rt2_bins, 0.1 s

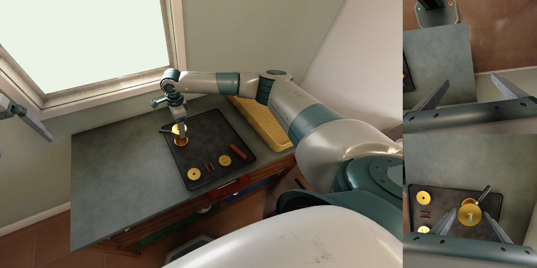R 636 -166 113, 0 0 -100, 100 -5 0, 80. L 640 335 288, 0 0 -100, 0 100 0, 128. Base. Head -26 52. Camera 125 -34 730, 56 -27 -79, -44 -90 0

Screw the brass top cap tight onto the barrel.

0 128 128 128 128 128 128 198 128 128 128 128 128 128 0 128 128 128 128 128
